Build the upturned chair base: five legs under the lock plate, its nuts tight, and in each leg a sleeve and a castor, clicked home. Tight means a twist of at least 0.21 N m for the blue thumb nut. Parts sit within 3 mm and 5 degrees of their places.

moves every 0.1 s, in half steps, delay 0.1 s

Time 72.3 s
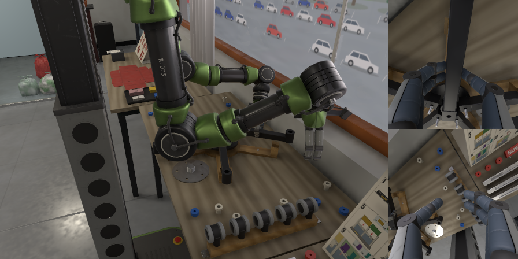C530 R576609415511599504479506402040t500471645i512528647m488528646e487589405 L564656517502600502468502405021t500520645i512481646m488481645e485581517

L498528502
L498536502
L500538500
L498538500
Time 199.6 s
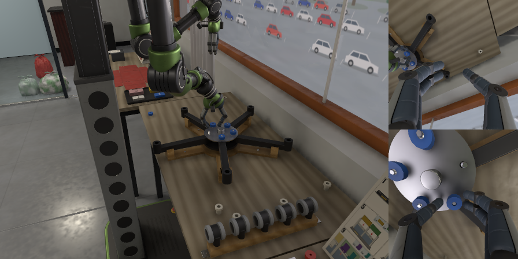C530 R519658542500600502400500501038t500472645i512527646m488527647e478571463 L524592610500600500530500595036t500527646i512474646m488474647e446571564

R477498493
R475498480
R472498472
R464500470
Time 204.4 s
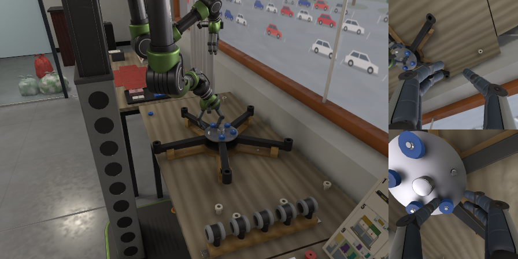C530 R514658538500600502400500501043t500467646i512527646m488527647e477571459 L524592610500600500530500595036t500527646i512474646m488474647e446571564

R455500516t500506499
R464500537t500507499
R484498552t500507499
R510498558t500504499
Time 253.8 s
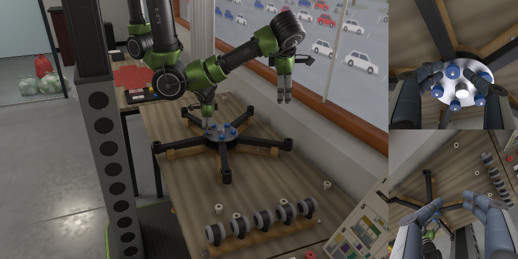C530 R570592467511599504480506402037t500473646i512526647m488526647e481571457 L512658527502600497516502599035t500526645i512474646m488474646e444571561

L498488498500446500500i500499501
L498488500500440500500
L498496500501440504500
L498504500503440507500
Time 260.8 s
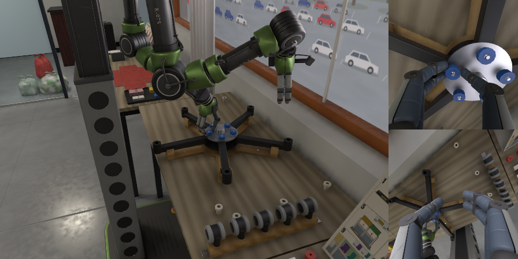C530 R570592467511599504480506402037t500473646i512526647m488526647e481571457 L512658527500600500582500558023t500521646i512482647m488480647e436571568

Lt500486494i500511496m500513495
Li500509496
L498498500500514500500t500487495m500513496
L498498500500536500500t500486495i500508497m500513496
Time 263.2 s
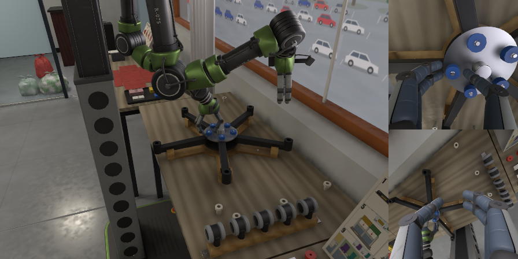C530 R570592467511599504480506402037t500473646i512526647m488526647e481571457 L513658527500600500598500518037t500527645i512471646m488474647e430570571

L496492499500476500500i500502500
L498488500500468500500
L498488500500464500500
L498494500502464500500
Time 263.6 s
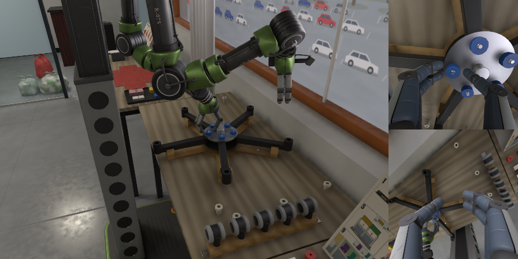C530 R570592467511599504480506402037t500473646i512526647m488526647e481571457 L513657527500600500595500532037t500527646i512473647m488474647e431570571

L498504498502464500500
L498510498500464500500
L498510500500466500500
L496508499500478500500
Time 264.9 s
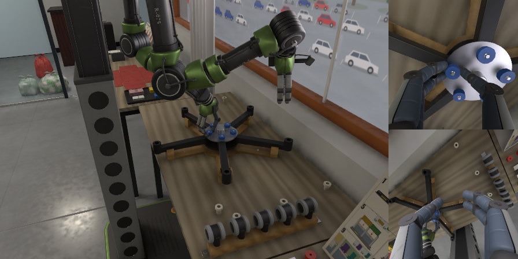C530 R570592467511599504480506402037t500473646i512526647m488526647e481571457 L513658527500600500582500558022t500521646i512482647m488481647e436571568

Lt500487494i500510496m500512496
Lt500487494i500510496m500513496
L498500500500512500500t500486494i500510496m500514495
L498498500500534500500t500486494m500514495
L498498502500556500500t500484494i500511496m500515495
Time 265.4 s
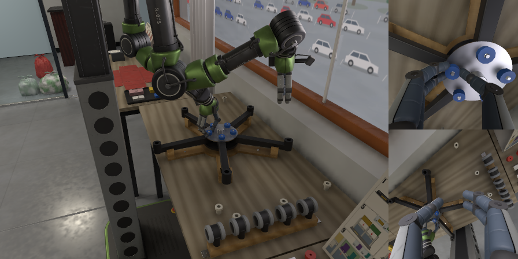C530 R570592467511599504480506402037t500473646i512526647m488526647e481571457 L513658527499600500583500556018t500519644i512485645m488482646e436571568

L498498502500568498500t500481492i500513495m500517494
L498498500500558498500t500478490i500514494m500519492
L498498498500536498500t500477489i500516494m500520492
Li500513495
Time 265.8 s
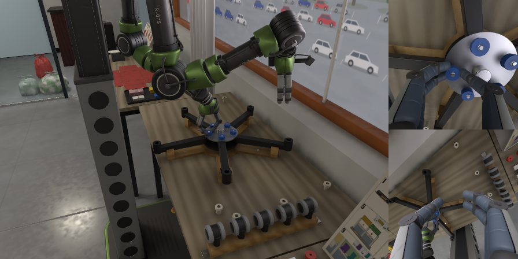C530 R570592467511599504480506402037t500473646i512526647m488526647e481571457 L513658527499600501597500526016t500519644i512487645m488483646e432570570

Lt500478490i500510496
hold
Lt500479491i500508497m500519493
Lt500484494i500506498m500514495
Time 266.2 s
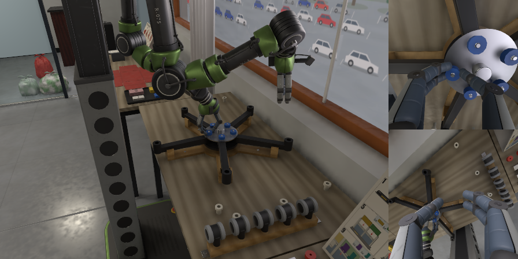C530 R570592467511599504480506402037t500473646i512526647m488526647e481571457 L513658528500600501598500520015t500518644i512489644m488483646e431570571

Lt500495498i500502499m500505498
Lt500501500i500499500m500499500
Lt500502500i500498500m500498500
Lt500503500i500497500m500497500
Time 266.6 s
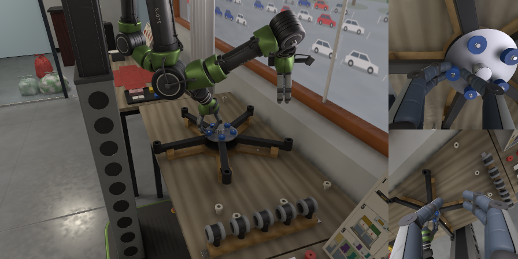C530 R570592467511599504480506402037t500473646i512526647m488526647e481571457 L513658528500600501598500520019t500520645i512488645m488481646e431570571

L501498496t500503500i500496500m500496500
Lt500507500i500487501m500494500
Li500484502
Lt500503501i500485502m500496500
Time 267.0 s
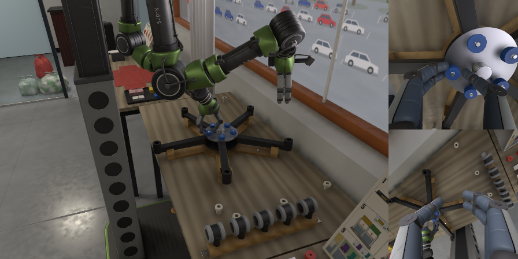C530 R570592467511599504480506402037t500473646i512526647m488526647e481571457 L513658527500600501598500519030t500526645i512481645m488477646e431570571

Li500495501
L498498502500498500500
L498496502500488500500i500502500
L498492502500476500500i500502500
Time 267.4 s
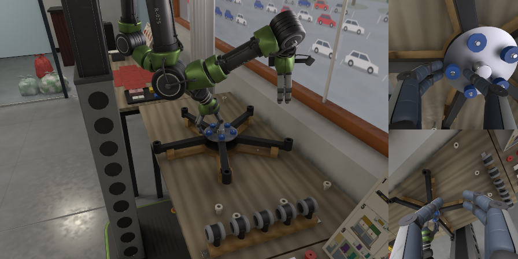C530 R570592467511599504480506402037t500473646i512526647m488526647e481571457 L513658527500600501598500520037t500527646i512472646m488474646e431570571

L498488500500468500500
L498488500500466500500
L496494499500464500500
L496502499500464500500
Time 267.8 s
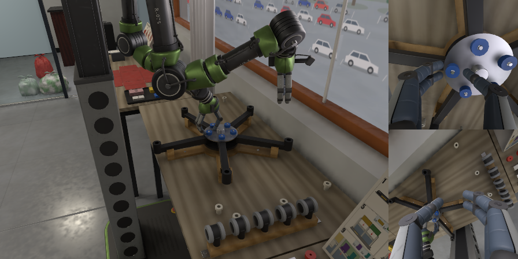C530 R570592467511599504480506402037t500473646i512526647m488526647e481571457 L513656527500600500593500537037t500527646i512474646m488474646e432571570

L498510500500464500500
L498510500500466498500
L498508500500476500500
hold
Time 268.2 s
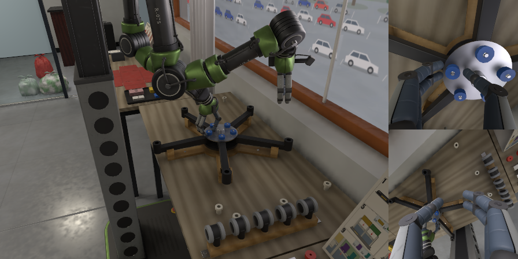C530 R570592467511599504480506402037t500473646i512526647m488526647e481571457 L513658527500600500583500556036t500527646i512474646m488474646e435571568

hold
hold
Lt500496500i500504500m500504500
Lt500495500i500510500m500510500
Lt500495500i500506500
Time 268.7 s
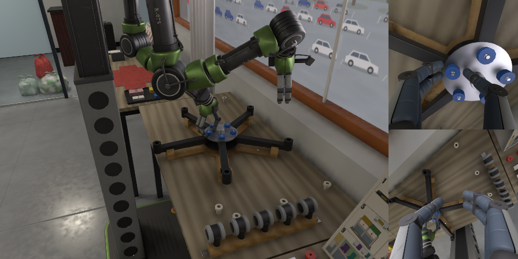C530 R570592467511599504480506402037t500473646i512526647m488526647e481571457 L513658527500600500581500558035t500527646i512474646m488474646e436571567

Lt500495500i500505500m500505500
Lt500495500i500504500m500499500
Lt500497499i500502499m500503499
Lt500489495i500508497m500511496
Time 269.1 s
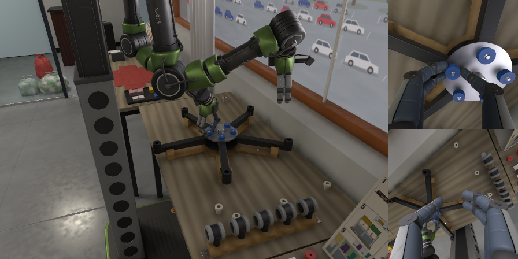C530 R570592467511599504480506402037t500473646i512526647m488526647e481571457 L513658527500600500581500558023t500521646i512482647m488480647e436571567

Lt500488495i500508497m500512496
L498498500500504498500m500512496
L498498500500524498500t500486494i500509497m500514495
L498498500500546500500t500483493i500511496m500516494
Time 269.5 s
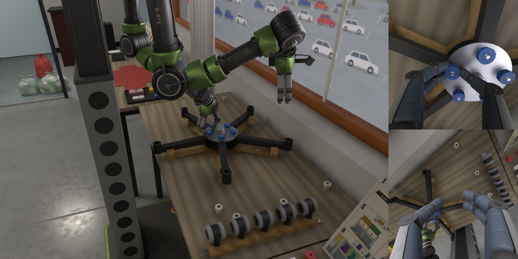C530 R570592467511599504480506402037t500473646i512526647m488526647e481571457 L513658527500600500581500558019t500519645i512485645m488481646e436571567

L498498500500564500500t500481492i500512495m500517494
L498498500500566500500t500479491i500513495m500519493
L500498500498548498500t500477489i500515494m500520492
L500498498498526498500m500520492
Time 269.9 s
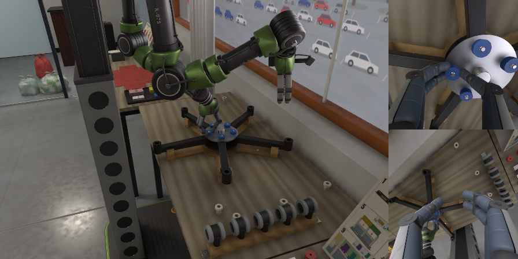C530 R570592467511599504480506402037t500473646i512526647m488526647e481571457 L513658527499600501595501530017t500519644i512486645m488483646e432571570

Li500512495
Lt500479490i500509496
hold
hold
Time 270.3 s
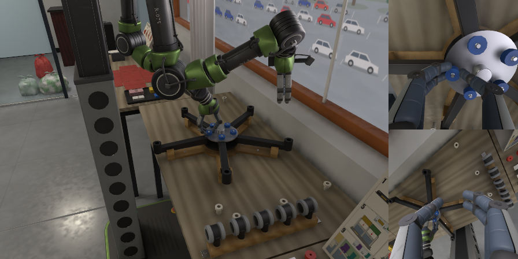C530 R570592467511599504480506402037t500473646i512526647m488526647e481571457 L513658528500600500598500520015t500518644i512489644m488483646e431570571

L499496496t500489496i500504498m500510497
Lt500500501i500501500m500501500
Lt500502500i500499500m500499500
Lt500502500i500497500m500497500
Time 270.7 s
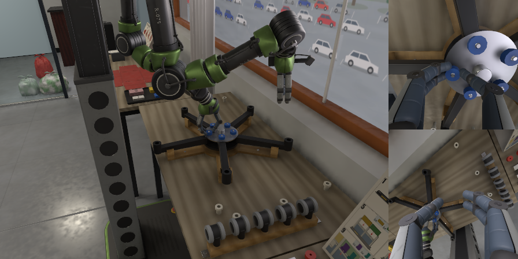C530 R570592467511599504480506402037t500473646i512526647m488526647e481571457 L513658528500600500598500520018t500520645i512488645m488482646e431570571

Lt500503499i500496500m500496500
Lt500506500i500489501m500493500
Lt500508500i500487501
Lt500505501i500488502
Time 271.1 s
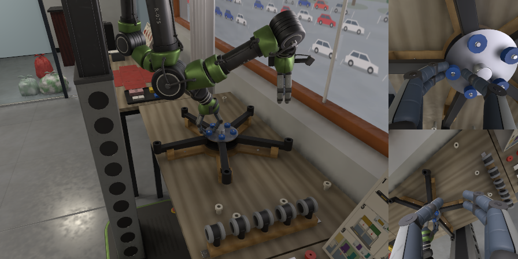C530 R570592467511599504480506402037t500473646i512526647m488526647e481571457 L513658527500600500598500519029t500525644i512481645m488476647e430570571

Lt500501501i500494501
Li500498501
L498498500500494500500t500499500
L498494500500482500500
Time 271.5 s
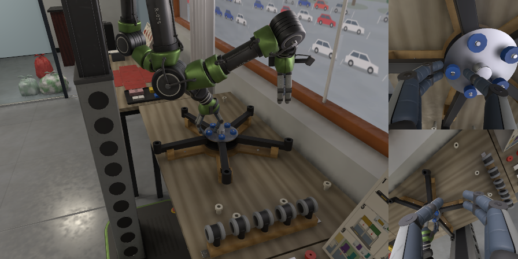C530 R570592467511599504480506402037t500473646i512526647m488526647e481571457 L513658527500600500598500520037t500527645i512473647m488474647e431570571

L498490500500472500500
L498486500500466500500
L496490499500466500500
L496498499500466500500
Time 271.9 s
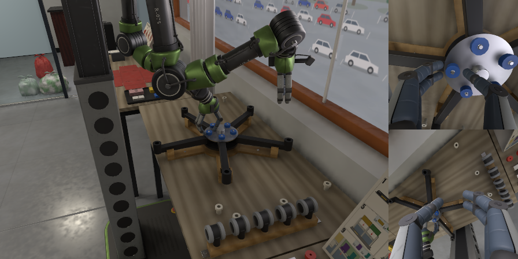C530 R570592467511599504480506402037t500473646i512526647m488526647e481571457 L513656527500600500594500535036t500527645i512473647m488474647e432571570

L496508499500464500500
L498512500502464500500
L498510500502470500500
hold
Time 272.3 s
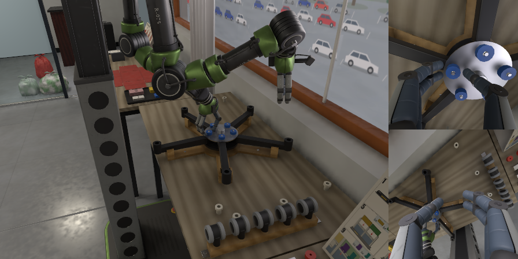C530 R570592467511599504480506402037t500473646i512526647m488526647e481571457 L512658527500600500584500554036t500527645i512473647m488474647e435571568

hold
hold
hold
Lt500492500i500509500m500508500
Lt500497499i500503499m500503499
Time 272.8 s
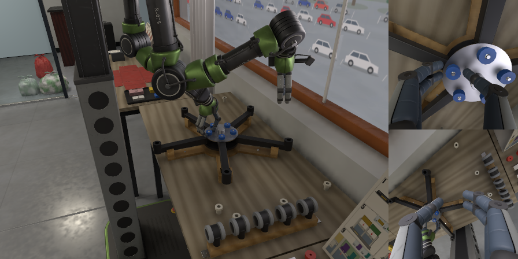C530 R570592467511599504480506402037t500473646i512526647m488526647e481571457 L513658527500600500581500558036t500527645i512473647m488474647e436571567

Lt500485495i500512496m500512496
Lt500496500i500505500m500505500
Lt500503501i500503501m500502501
Li500501502m500496502
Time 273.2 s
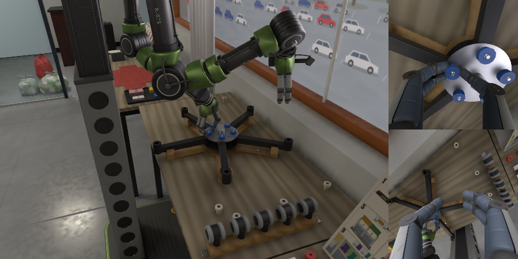C530 R570592467511599504480506402037t500473646i512526647m488526647e481571457 L513658527500600500581500558022t500520644i512483645m488481646e436571567

Lt500492497i500505498m500505498
Lt500476490i500516493m500517493
Lt500465482i500524488m500527488
Lt500470484i500520491m500523490
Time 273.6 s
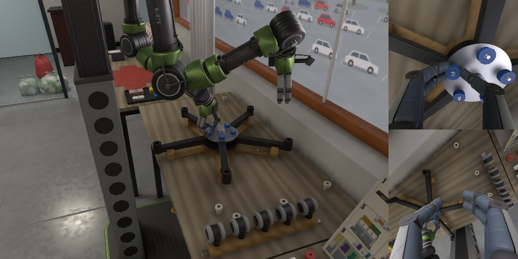C530 R570592467511599504480506402037t500473646i512526647m488526647e481571457 L513658527500600501581500558018t500519644i512486645m488482645e436571567

L498498500498512500500t500468482i500522490m500525489
L496498499498536500500t500469483
L496498499500556500500t500470483
L498498500500568498500i500521490
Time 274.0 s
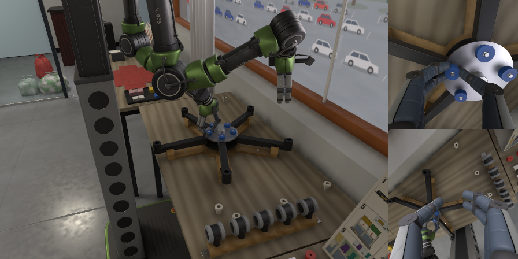C530 R570592467511599504480506402037t500473646i512526647m488526647e481571457 L513658527499600500588500548016t500518643i512487645m488483645e435571568

L498498500500558498500
L498496500500536498500
hold
hold
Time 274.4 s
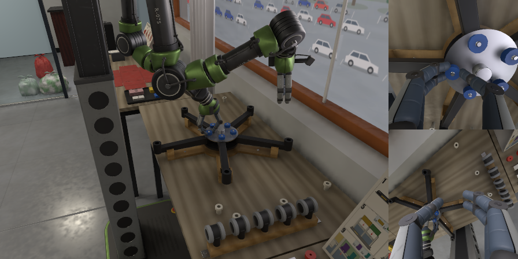C530 R570592467511599504480506402037t500473646i512526647m488526647e481571457 L513658527500600500598500521016t500518643i512486645m488483645e431570570

hold
hold
L496498501498522500500t500471484m500524489
L496498501498540500500
L498498502500554500500
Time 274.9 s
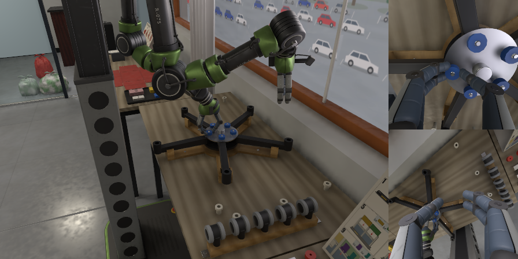C530 R570592467511599504480506402037t500473646i512526647m488526647e481571457 L513658527500600500599500517016t500518643i512487645m488483645e431570571

L498498502500556498500
L496498501500540498500
L496498501500522498500
hold
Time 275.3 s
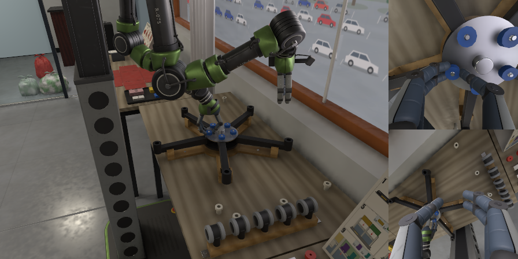C530 R570592467511599504480506402037t500473646i512526647m488526647e481571457 L513658527500600500599500488016t500518643i512486645m488483645e428570571

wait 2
Rt500499500i500501500m500501500 Lt500477489i500516493m500518493
Lt500492497i500506498m500506498
Lt500501500i500499500m500499500
Lt500502500i500498500m500498500
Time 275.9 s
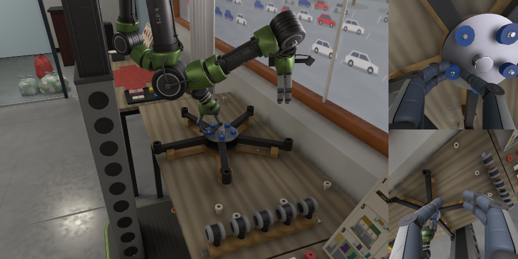C530 R570592467511599504480506402038t500472646i512527647m488526647e481571457 L513658527500600500599500485018t500519644i512486645m488483645e428570571

Lt500502500i500497500m500497500
L498498500t500503500i500496500m500496500
Lt500505501i500492501m500494501
Lt500507501i500492501
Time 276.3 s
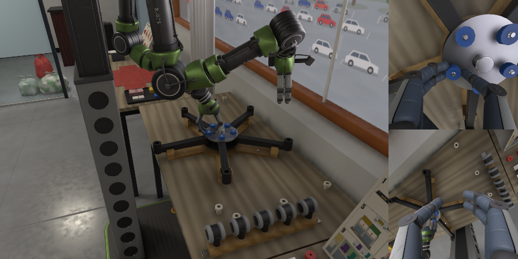C530 R570592467511599504480506402038t500472646i512527647m488527647e481571457 L513658527500600500599500485026t500523644i512482645m488479645e427570572

Lt500503501i500493501
hold
R496500501 L500496500
R490508511499486496500 L498480500m500499500
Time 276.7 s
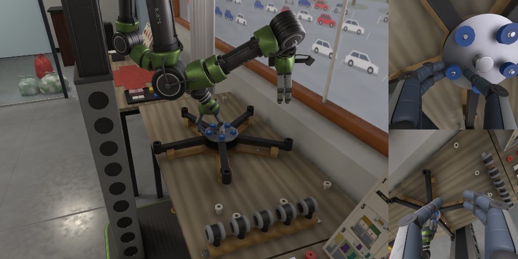C530 R570592467511599504480506402038t500472646i512527647m488527647e481571457 L513658527500600500599500484035t500527645i512475646m488475646e427570572

R483522522498470490500 L499460504500498500500
R468544542497442481500 L499434520500490500500
R455562558494418475500 L504414541500480500500
R445578573489396468500 L508406572500466500500
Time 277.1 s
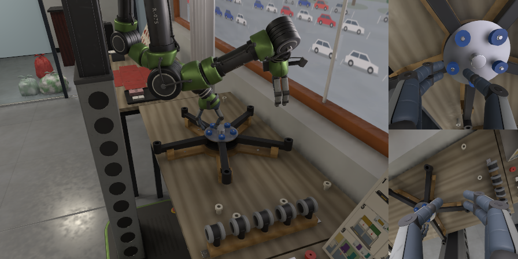C530 R567597472517598505502505400038t500472646i512527647m488527647e478571457 L513650529500600500599500488036t500527645i512475646m488474646e425569573

R439586582483384463500 L512404597500452500500
R439586584477378462500 L514408613500444500500
R440584580473378464500 L515410619500440500500
R444578577469378465500 L516414624502438500500
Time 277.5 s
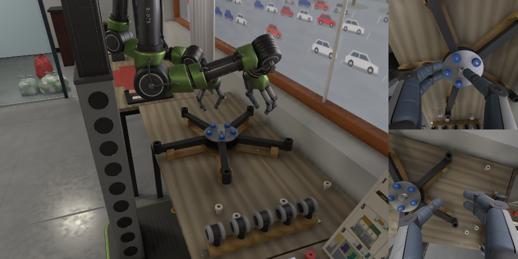C530 R557611486532594511564487424038t500472646i512527647m488527647e467571456 L515634545500600499599500515036t500527645i512475646m488474646e418568572

R447574573464378468500 L518416624502438500500
R449568569460378472500 L518416626502438500500
R450562565457378474500 L518416626502438500500
R452556564457378477500 L518416626502436500500
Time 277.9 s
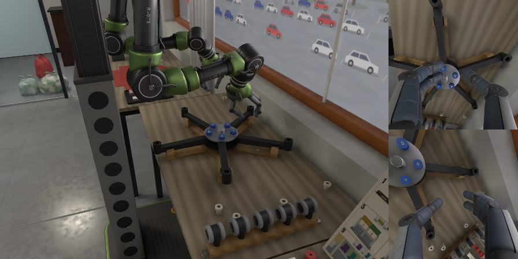C530 R548624498540590517592461491038t500472646i512527647m488527647e464570452 L518619567500600499587500550036t500527645i512475646m488474646e416568565

R454552562455378479500 L518418626502436500500
R456546562454378483500 L518418626502436500500
R456542562452378485500 L518418626502438500500
R456538562451378489500 L516420622502440500500
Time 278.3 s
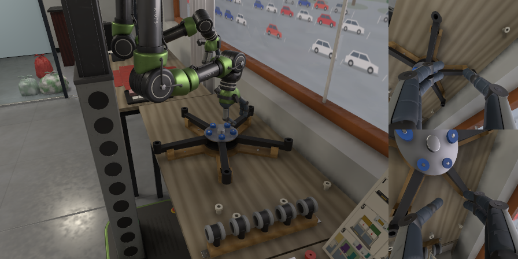C530 R541634509537591521565459564038t500472646i512527647m488527647e468571450 L521605588501600499562500578036t500527645i512475646m488474646e426570560

R458536563451378493500 L514428611502446502500
R458532563452378497500 L511442589502456502500
R456530562455378501500 L507458562502468500500
R456528562459376504500 L503476535502482500500
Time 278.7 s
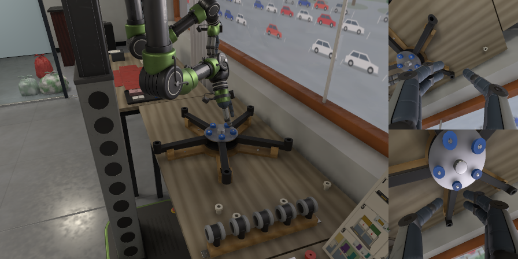C530 R533640521527595517500482598038t500472646i512527647m488527647e474571454 L524594606500600499535501593036t500527645i512475646m488474646e441571562

R454528562461376506500
R456528562465374507500
R457530560470374510500
R459532559476374513500
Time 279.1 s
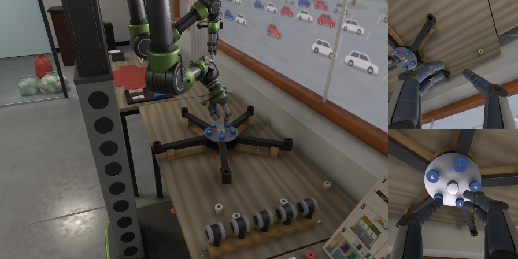C530 R525645532513599509432502573038t500472646i512527647m488527647e477571460 L524592610500600500530500595036t500527645i512475646m488474646e445571563

R464534555480380513500
R471532544486400512500
R479524533491426509500
R487514516495458505500
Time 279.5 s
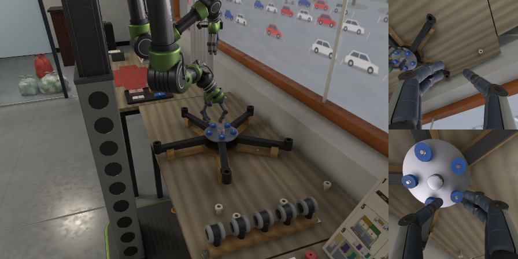C530 R519651541502600501401502515038t500472646i512527647m488527647e478571463 L524592610500600500530500595036t500527645i512475646m488474646e445571564

R493506507
hold
hold
R498500498502500500500
hold
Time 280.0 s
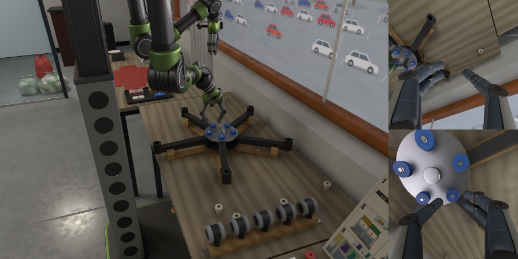C530 R518653542500600499400500502038t500472646i512527647m488527647e478571464 L524592610500600500531500595036t500527645i512475646m488474646e445571564

hold
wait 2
L498498498
L499498496
hold
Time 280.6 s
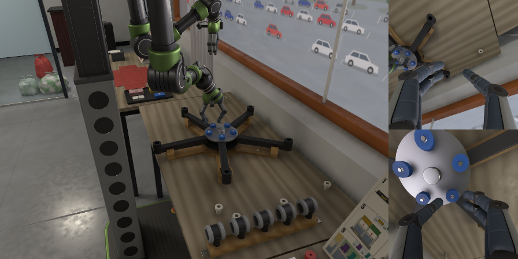C530 R518653542500600500400500502038t500472646i512527647m488527647e478571463 L524592610500600500531500595036t500527645i512475646m488474646e445571564

hold
L498498498
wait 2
R500508500
R502518500
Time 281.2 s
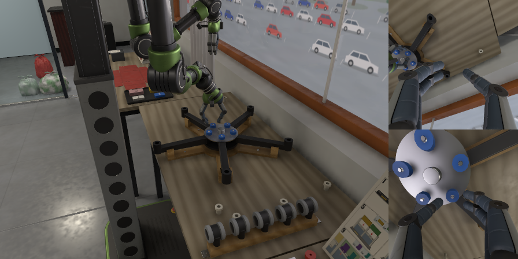C530 R518653542500600500400500502038t500472646i512527647m488527647e478571463 L524592609500600500531500595036t500527645i512475646m488474646e445571563

R502526498
R500528498
hold
R498508500
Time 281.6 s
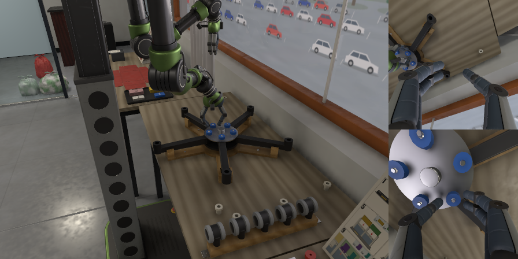C530 R519657542500600500400500502038t500472646i512527647m488527647e478571465 L524592609500600500531500595036t500527645i512475646m488474646e445571564

hold
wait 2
Rt500509500i500491500m500494500
Rt500511500i500489500
Rt500506500i500494500m500494500
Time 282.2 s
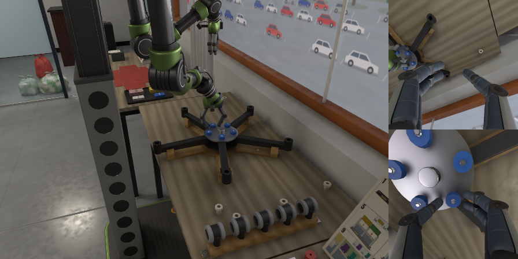C530 R518658542500600500400500502036t500473646i512526647m488526647e479571465 L524592609500600500531500595036t500527645i512475646m488474646e445571564

Ri500495500m500494500
Rt500503499i500498500m500499500
Rt500512495i500492497m500493497
Rt500521491i500486494m500488495
